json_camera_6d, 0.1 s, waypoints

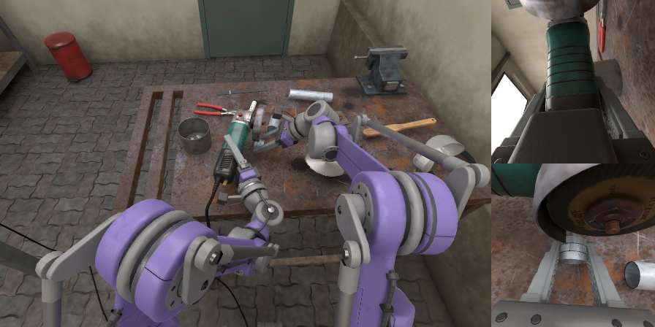R 45 -61 852, -66 25 71, 28 -79 54, 35. L -52 -47 741, -43 -75 50, -9 58 81, 60. Camera 665, 0 -59 -80
{"right": {"position": [0.045, -0.061, 0.852], "rotation": [-0.698, -0.555, -0.452, 0.277, -0.792, 0.544], "gripper": 0.035}, "left": {"position": [-0.052, -0.047, 0.741], "rotation": [0.898, -0.302, 0.321, -0.092, 0.583, 0.807], "gripper": 0.060}}

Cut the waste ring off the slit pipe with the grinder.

{"right": {"position": [0.044, -0.061, 0.851], "rotation": [-0.698, -0.555, -0.452, 0.277, -0.792, 0.544], "gripper": 0.000}, "left": {"position": [-0.053, -0.048, 0.739], "rotation": [0.898, -0.312, 0.309, -0.084, 0.570, 0.817], "gripper": 0.050}}
